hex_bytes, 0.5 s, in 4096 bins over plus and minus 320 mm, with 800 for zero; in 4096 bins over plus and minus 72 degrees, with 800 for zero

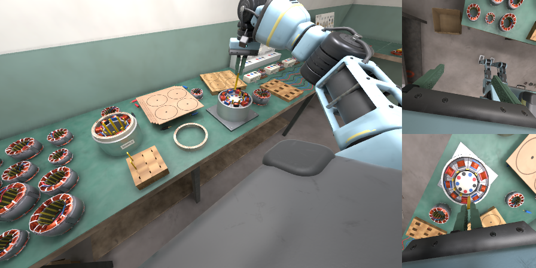R 168 259 606, 0 100 0, -100 0 9, 8. L -438 30 -212, 0 100 0, 81 0 59, 110. Base. Head -36 48. Camera 464, 0 74 67, 100 0 0

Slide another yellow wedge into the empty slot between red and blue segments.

7F67FB8637FE8067F3EF5800800800800800800000800800800800800
